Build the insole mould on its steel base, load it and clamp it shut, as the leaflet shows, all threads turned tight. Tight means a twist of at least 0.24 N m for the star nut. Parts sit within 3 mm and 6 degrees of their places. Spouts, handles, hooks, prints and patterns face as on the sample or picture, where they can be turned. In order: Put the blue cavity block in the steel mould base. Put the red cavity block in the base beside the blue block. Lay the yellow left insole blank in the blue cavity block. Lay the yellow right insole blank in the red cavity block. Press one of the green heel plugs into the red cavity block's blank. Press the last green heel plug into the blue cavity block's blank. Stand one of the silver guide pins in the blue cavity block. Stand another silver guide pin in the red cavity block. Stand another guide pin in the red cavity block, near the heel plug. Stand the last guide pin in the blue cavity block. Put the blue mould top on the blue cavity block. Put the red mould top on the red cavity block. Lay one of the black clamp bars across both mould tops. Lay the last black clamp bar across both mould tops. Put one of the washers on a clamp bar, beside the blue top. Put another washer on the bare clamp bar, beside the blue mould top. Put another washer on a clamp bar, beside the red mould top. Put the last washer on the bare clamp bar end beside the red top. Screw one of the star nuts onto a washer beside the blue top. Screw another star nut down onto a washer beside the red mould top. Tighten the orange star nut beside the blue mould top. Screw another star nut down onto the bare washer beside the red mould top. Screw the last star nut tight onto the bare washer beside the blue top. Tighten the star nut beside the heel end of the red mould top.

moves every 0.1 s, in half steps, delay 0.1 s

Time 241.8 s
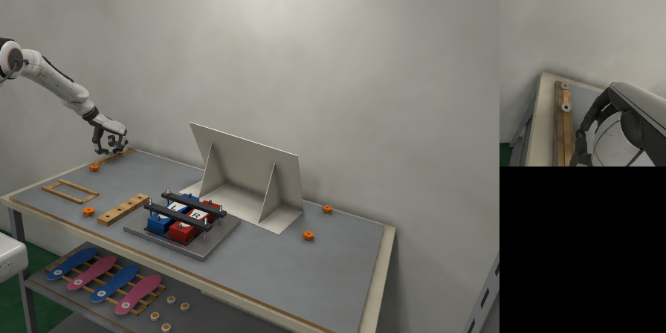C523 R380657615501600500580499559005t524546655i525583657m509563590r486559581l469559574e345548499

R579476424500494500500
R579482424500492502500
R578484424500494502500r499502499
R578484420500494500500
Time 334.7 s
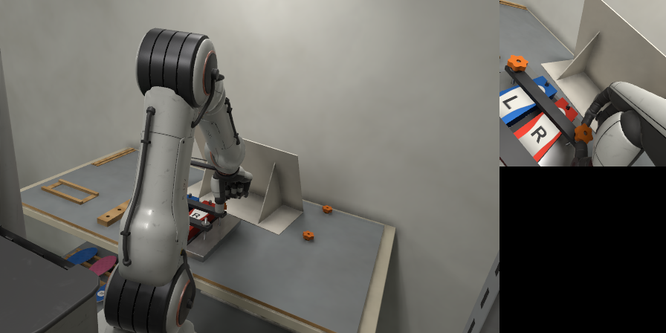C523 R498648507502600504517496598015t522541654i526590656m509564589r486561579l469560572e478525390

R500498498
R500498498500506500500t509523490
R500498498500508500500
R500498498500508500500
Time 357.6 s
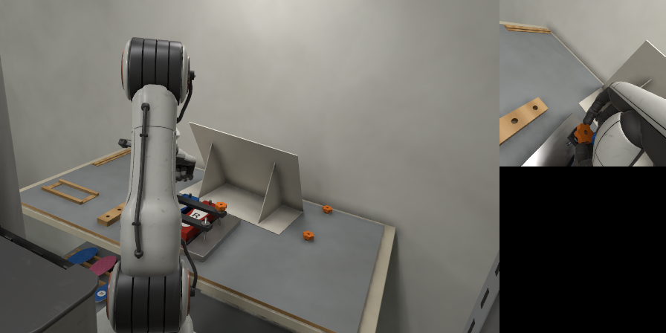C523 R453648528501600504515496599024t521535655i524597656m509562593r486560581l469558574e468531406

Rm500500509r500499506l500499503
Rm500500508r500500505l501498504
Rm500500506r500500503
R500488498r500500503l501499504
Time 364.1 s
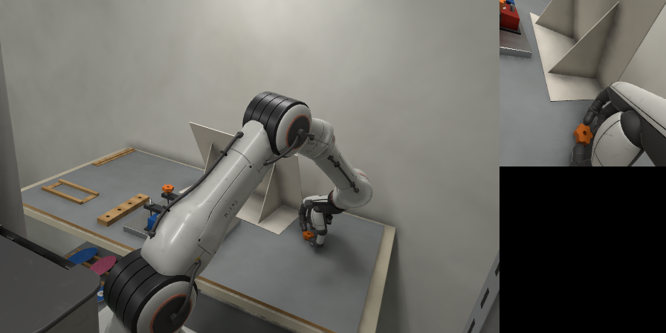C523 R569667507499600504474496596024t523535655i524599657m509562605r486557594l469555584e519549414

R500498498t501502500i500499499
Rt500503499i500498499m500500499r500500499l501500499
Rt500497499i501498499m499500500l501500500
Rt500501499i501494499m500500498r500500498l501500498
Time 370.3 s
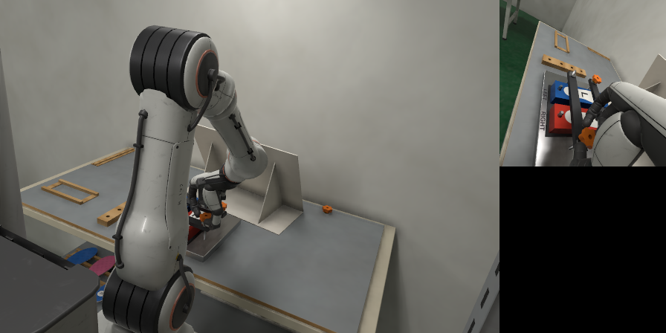C523 R483647483498600504441496581020t524538654i525593656m509564589r485561580l468559573e478523380

R531498501m500499508r501495505l500500505
R538500530m500499508r500498509l501499506
R554500533m500500508r500499505l501499504
R560500522m500499506r500500503l501499502
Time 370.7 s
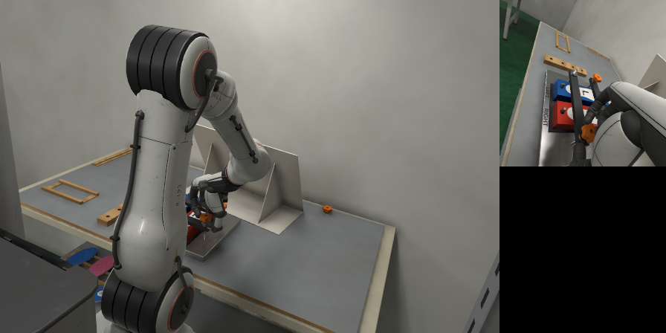C523 R490647486498600504441496580025t524536654i524600657m509563599r486557588l469558579e481524384

R525500535i500496499r500500503l500500502
R476500548i500497499r500500503
R455498518m500500502r500500503l501500502
R454498477i500501500m500500502r500500503l501500502
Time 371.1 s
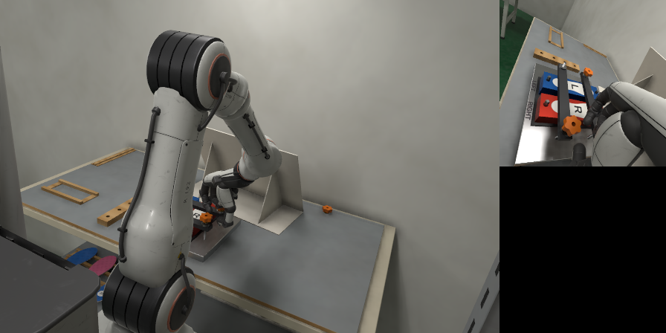C523 R491647493498600503441496581022t524536654i524597656m509562602r486557590l468558581e482525389

R448498467i500501500m500500502r500500503
R440498474t504504500l500499502
R474500463t505507499
R522500452t503508498
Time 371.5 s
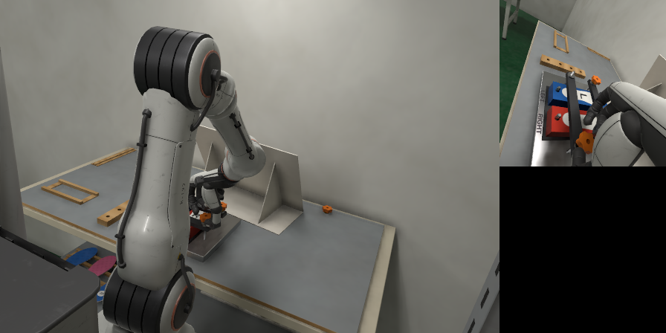C523 R481647487498600504441496581026t523533655i524597656m509562605r486557593l469557583e478524382

R546500480t501502499l501499501
R544498521t499500500m500500501
R552500531t499499500i500499500l501499501
R560500524
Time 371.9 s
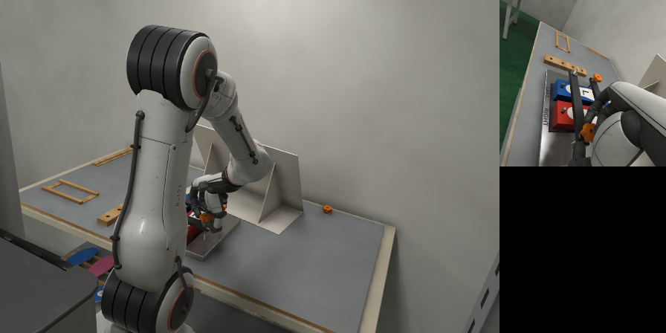C523 R489647486498600504441495580023t525537654i524600657m509562605r486557594l470556584e481524385

R523500534t499499500i500495499
R474500547
R454498520i500499500
R456498477i500501500
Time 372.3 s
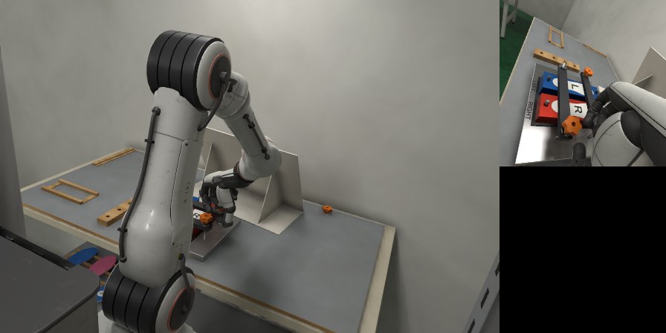C523 R490648493498600503441497581022t523536654i524596656m509562606r486557594l470555584e482525390

R449496465
R441498472t504503500
R474500463t506507499
R519500453t503508498
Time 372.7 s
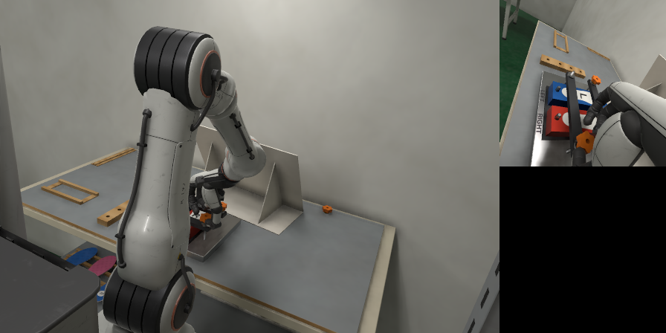C523 R482647486498600504441496581024t524535655i524597656m509562606r486557594l470555584e478524382

R544500480t501503499
R545500519t499500500
R552500531t499499500
R560500522i500497500
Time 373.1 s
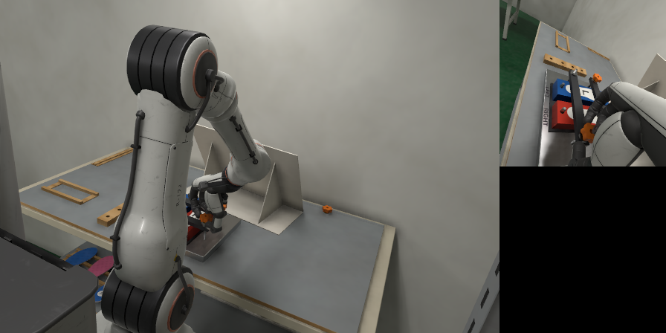C523 R489647486498600504441495580022t525538654i524600657m509562606r486557594l470555584e481524385

R523500534i500495499
R476500548
R454498520i500499500
R456498477i500501500
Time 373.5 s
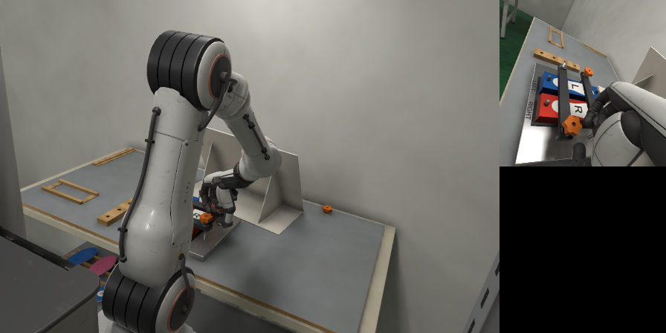C523 R491648494498600503441496581021t524537654i524596656m509562606r486557594l470555584e482525390

R447496465
R439498473
R472500463t505506499
R520500451t502508498
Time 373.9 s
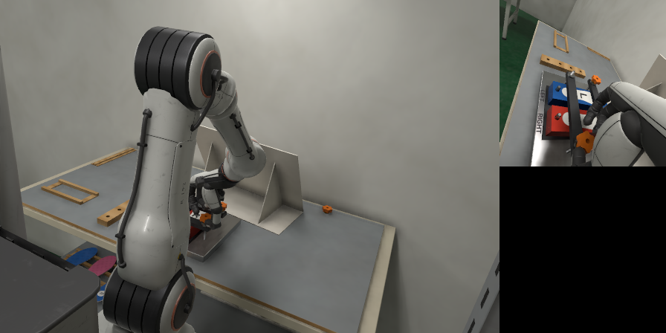C523 R481648486498600504441496581024t524535655i524597656m509562606r486557594l470555584e478524382

R544500478t501502499
R545498519t499500500
R552500531
R563500519i500497500
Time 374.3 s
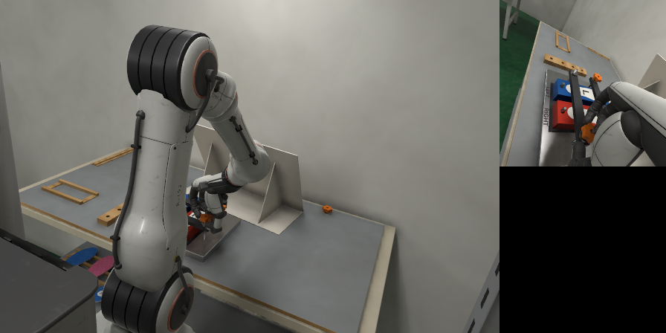C523 R491647486498600504441496580023t524537654i524601657m509562606r486557594l470555584e481524385

R547500503i500495499
Rt500499500
R500498498i500499500
Ri500501500
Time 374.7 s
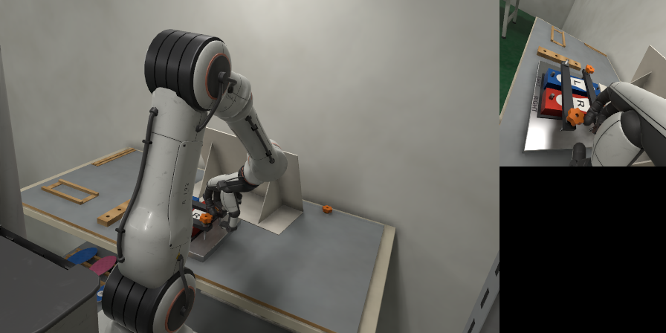C523 R497648487498600504441496581022t524536655i524596656m509562606r486557594l470555584e483525387

R497498503
R477498527
R456500547
R453500518
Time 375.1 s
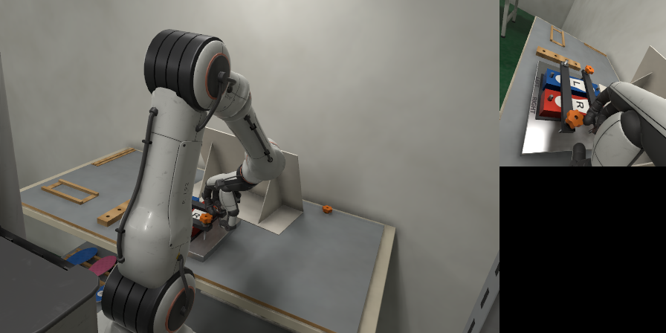C523 R492648492498600503441496581023t524536654i524597656m509562606r486557594l470555584e483525390

R456498475
R449496465t501501500
R441498472t504504500
R474500463t505507498
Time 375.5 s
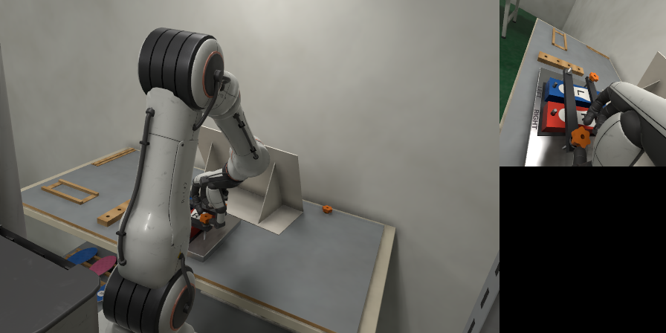C523 R484648488498600504441496581029t522530656i524597656m509562606r486557594l470555584e479524384

R522502450t503508498
R546500478t500502499
R545498519t499500500
R552500531498500500500t499499500
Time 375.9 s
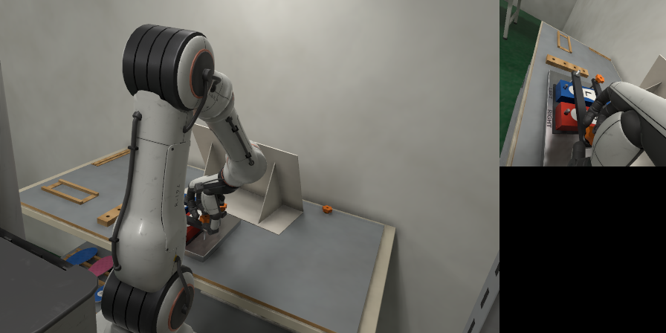C523 R487648483498600504441495581021t525538654i524598657m509562606r486557594l470555584e480524383

R560500522i500497500
R523500532
R474500547i500496499
R455500518i500499500
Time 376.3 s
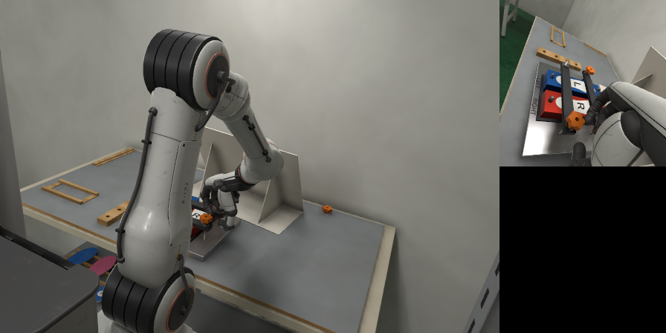C523 R493648491498600504441496581022t524537654i524597657m509562606r486557594l470555584e483526390

R456498475i500501500
R447496465i500501500
R439498473t504503500
R474500463t504507499
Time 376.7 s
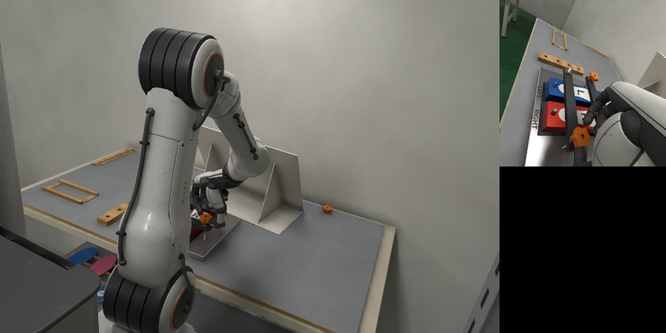C523 R484648488498600504441496581028t523530656i524597657m509562606r486557594l470555584e479524384

R522500452t502507499
R546500478t500502500
R545500519t499499500
R553500529
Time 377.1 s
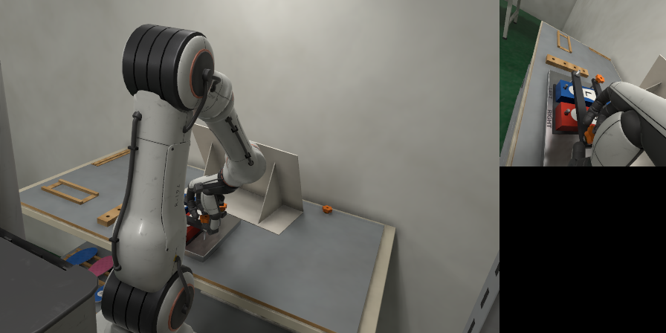C523 R487648485498600504441495581022t525537655i524599657m509562606r486557594l470555584e480524383

R560500522
R523500534i500495499
R474500547i500496499
R453498518i500499500
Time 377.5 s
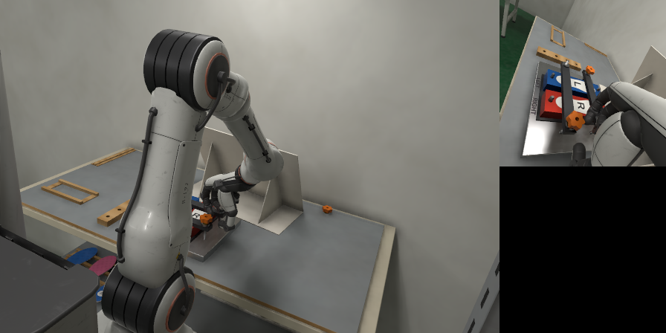C523 R493648491498600503441496581022t524536655i524597656m509562606r486557594l470555584e483526390

R456498475
R449496465i500501500
R440498474
R474500463t504507498
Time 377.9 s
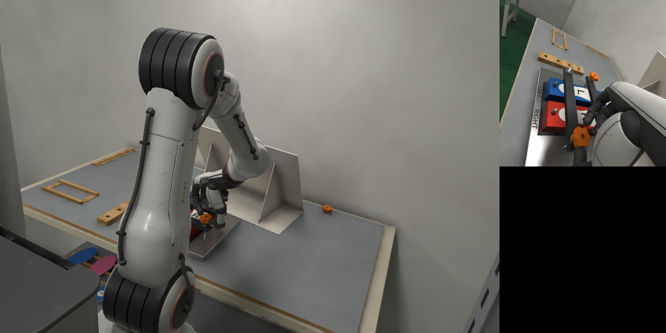C523 R484648488498600504441496581028t522530656i524597656m509562606r486557594l470555584e479524384

R520500451t503508498
R544498478t501503499
R545498519t499500500
R554500531
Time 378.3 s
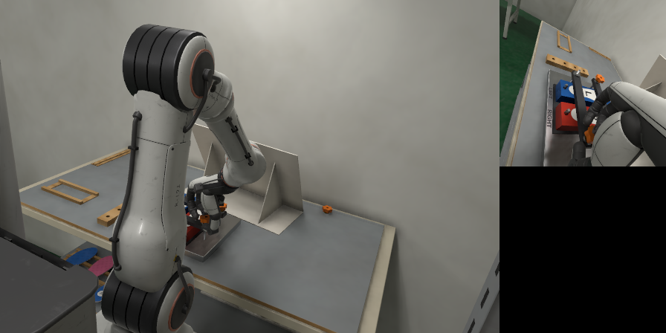C523 R488648485498600504441495581022t525538654i524600657m509562606r486557594l470555584e480524383

R559500522i500497500
R523500532t500499500i500495499
R474500547
R455500518i500499500
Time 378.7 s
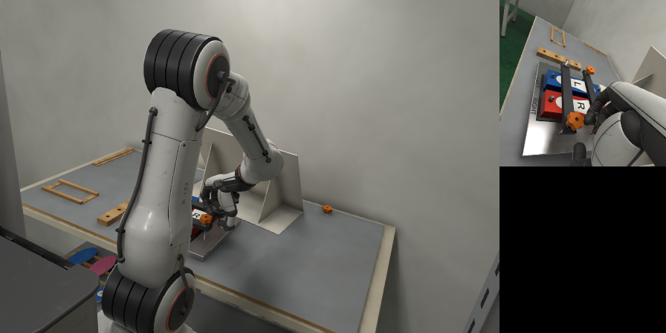C523 R493648491498600503441496581022t524537654i524597656m509562606r486557594l470555584e483526390

R455498475i500501500
R447496465
R440498474
R475500465t504506499
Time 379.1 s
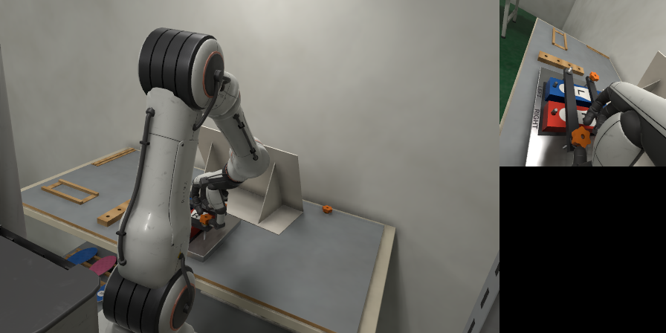C523 R482648488498600504441496581027t523531656i524597656m509562606r486557594l470555584e479524384

R520500451t502507499
R544500478t501502500
R544498521t499500500
R552500531t499499500
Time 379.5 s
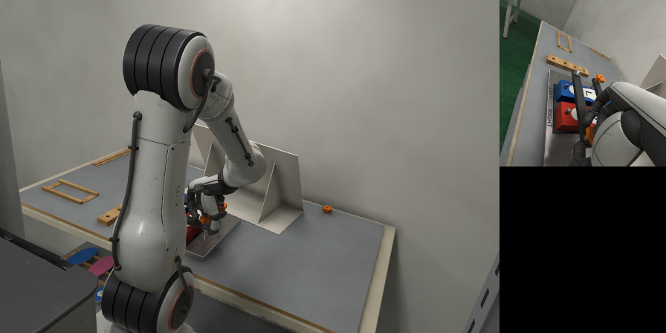C523 R487648483498600505441495581022t525537655i524599657m509562606r486557594l470555584e480524383

R562500517i500497499
R547498503i500495499
hold
Ri500499500
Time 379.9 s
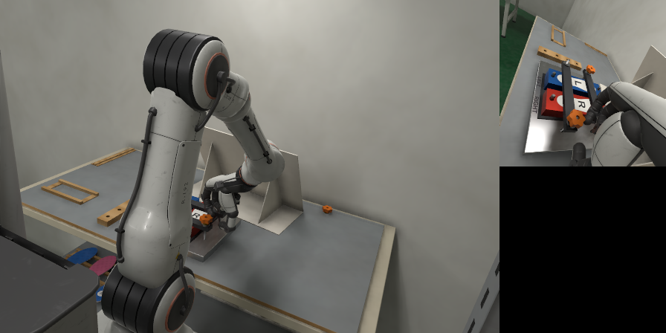C523 R497648487498600504441496581022t524536655i524597656m509562606r486557594l470555584e483525387

R499500498
R500498498t500498500i500503500
R500484498
R502472499
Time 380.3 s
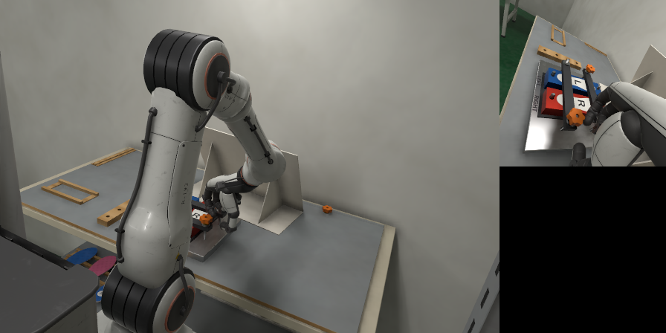C523 R496648487498600504441496581023t524535655i524598656m509562606r486557594l470555585e482525386

R520472494
R542482489500502498500
R572492482503504497500
R596500477503504495500
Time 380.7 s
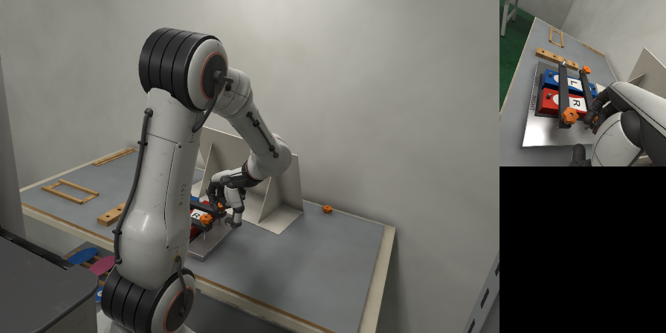C523 R503643485500600505442496581025t524534655i524599656m509562606r486557594l470555584e483524384

R607506474503506495500
R607506474504508493500
R609506474505508489500
R608506478505508489500
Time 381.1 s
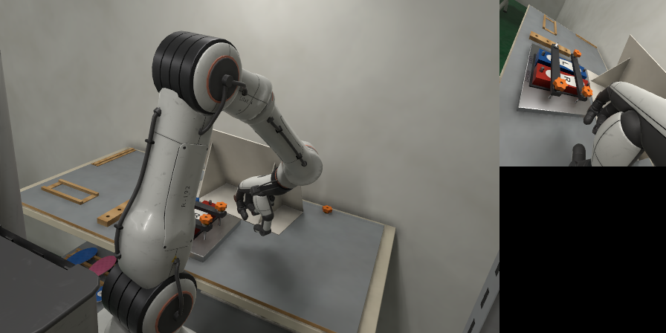C523 R526644480504600508446495584025t524534655i524599656m509562606r486557594l470555584e489525386

R610506485505508489500
R611506493505510487500
R610506505505510487500
R605506516505508489500
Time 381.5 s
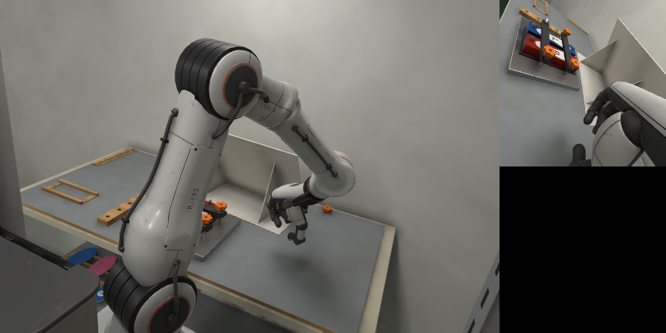C523 R553646478513598512452496587025t524534655i524599656m509562606r486557594l470555584e497528389

R601508532505508487500
R596508547505510487500
R584506563505510487500
R576506578505508487500
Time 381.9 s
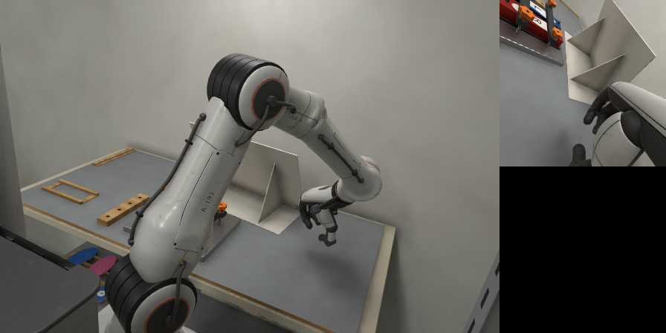C523 R572647485520597514456496590025t524534655i524599656m509562606r486557594l470555584e508534397

R561506590507508487500
R549506598508508485500
R535504603508510485500
R525502611508510485500
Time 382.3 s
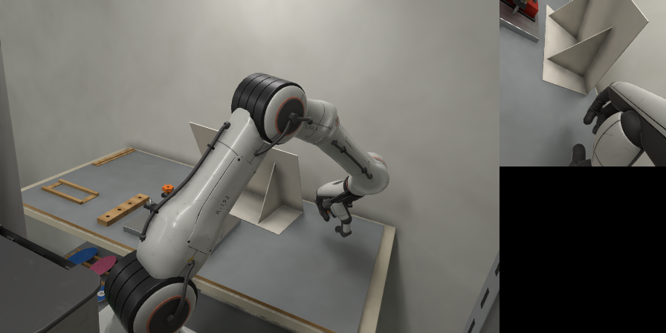C523 R586649504528595515462497592025t524534655i524599656m509562606r486557594l470555585e516542408

R517502613508508485500
R512504614508508485500
R510506615508508485500
R507508617507508487500
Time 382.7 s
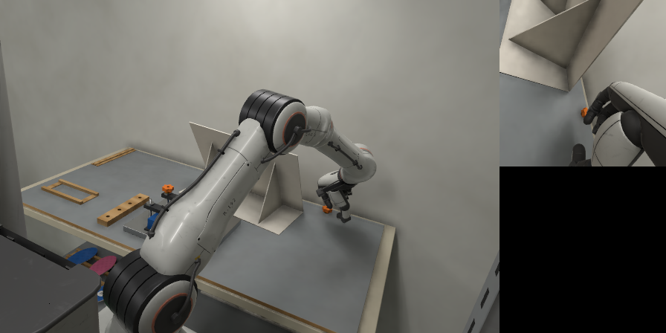C523 R592650528537592515468498595025t524534655i524599656m509562606r486557594l470555585e518553420

R506514612507506489500
R506524604507504489500
R503536577
R498540543505500495500
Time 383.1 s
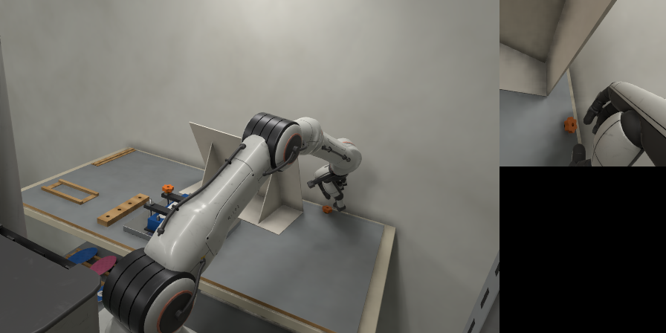C523 R595656551544589514472498596025t524534655i524599656m509562606r486557594l470555585e520568433

R498526518
hold
hold
hold
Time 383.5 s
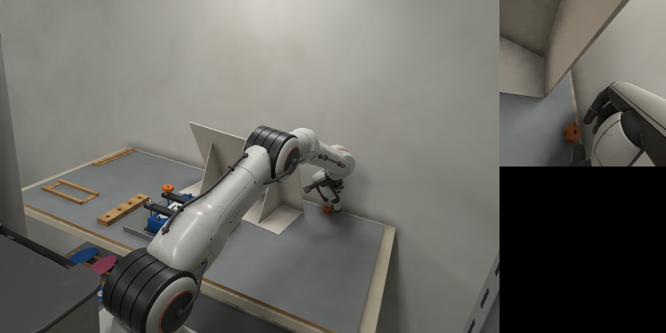C523 R595660554545588516472497596025t524534655i524599656m509562606r486557594l470555585e521571434

hold
R496502501
R494504501500498500500
R494508501
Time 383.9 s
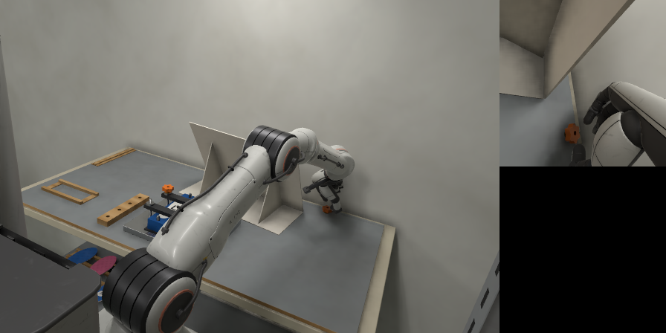C523 R595660554545588516472497596025t524534655i524599656m509562606r486557594l470555585e521571434

R498508500
R500510498
R500510498
R499510498
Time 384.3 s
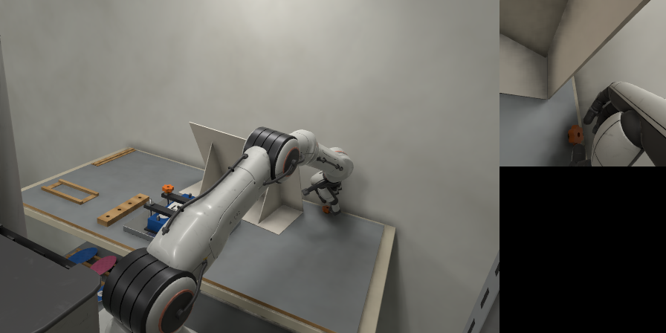C523 R594663554545588516471497596025t524534655i524599656m509562606r486557594l470555585e521572435

R499508498
R499508498
R500510498
hold
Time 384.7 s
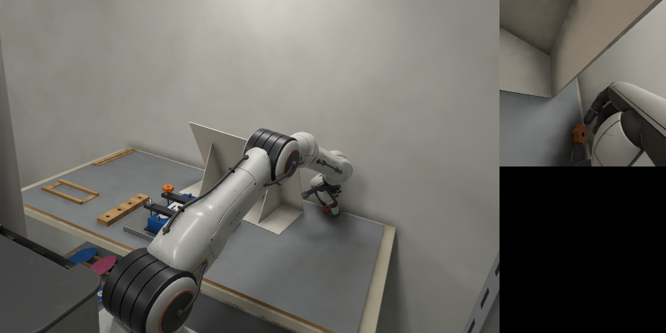C523 R594665554545588516471497596025t524534655i524599656m509562606r486557594l470555585e521573435

hold
hold
hold
Rt500505500i500497500
R499498498t501507500i501492500
